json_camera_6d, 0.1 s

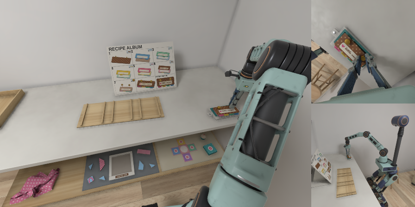R 432 1 785, -1 73 68, 29 -65 71, 17. Base. Camera 579, 0 -74 -68
{"arm": {"position": [0.432, 0.001, 0.785], "rotation": [-0.958, -0.200, 0.203, 0.285, -0.649, 0.705], "gripper": 0.017}, "base": [0.000, 0.000, 0.000]}

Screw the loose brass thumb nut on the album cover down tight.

{"arm": {"position": [0.433, 0.000, 0.788], "rotation": [-0.696, -0.491, 0.524, 0.718, -0.469, 0.515], "gripper": 0.010}, "base": [0.000, 0.000, 0.000]}
